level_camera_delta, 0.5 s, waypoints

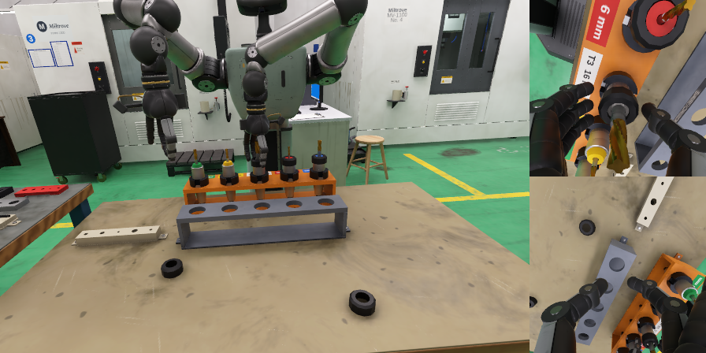R -242 182 664, 1 100 0, -51 1 86, 23, tips 0 -21 145, 23 103 129, 0 20 147, -23 103 129. L -34 279 880, -1 100 0, 34 0 -94, 60, tips 0 39 145, 23 -37 147, 0 -38 147, -23 -37 147. Base. Camera 450, -2 36 93, 100 5 0

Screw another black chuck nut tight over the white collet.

R500500500t500500500i500500500m500500500r500500500 L501500500501370500499t500500500i500501500m500500500r500500500 B500500500
